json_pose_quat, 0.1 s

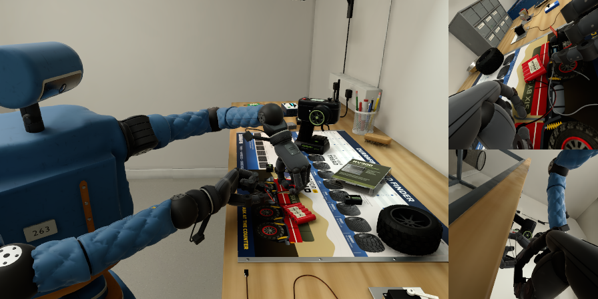R 486 383 955, 67 73 -15, -69 68 24, 10, tips 12 28 123, 25 65 125, 6 45 63, -14 42 57. L 471 510 901, 0 1 -100, -99 16 0, 5, tips 18 -31 108, 25 -61 109, 6 -44 75, -13 -40 67. Camera 907 -133 1333, -69 63 -37, 68 73 -3
{"right": {"position": [0.486, 0.383, 0.955], "rotation": [0.559, -0.220, 0.727, 0.332], "gripper": 0.010, "thumb": [0.012, 0.028, 0.123], "index": [0.025, 0.065, 0.125], "middle": [0.006, 0.045, 0.063], "ring": [-0.014, 0.042, 0.057]}, "left": {"position": [0.471, 0.510, 0.901], "rotation": [0.003, -0.647, 0.762, 0.002], "gripper": 0.005, "thumb": [0.018, -0.031, 0.108], "index": [0.025, -0.061, 0.109], "middle": [0.006, -0.044, 0.075], "ring": [-0.013, -0.040, 0.067]}}

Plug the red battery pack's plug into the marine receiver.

{"right": {"gripper": 0.000, "thumb": [0.019, 0.053, 0.115], "index": [0.023, 0.040, 0.115], "ring": [-0.013, 0.042, 0.057]}, "left": {"position": [0.470, 0.511, 0.900], "gripper": 0.003, "thumb": [0.018, -0.033, 0.107], "index": [0.025, -0.059, 0.109], "ring": [-0.013, -0.040, 0.066]}}
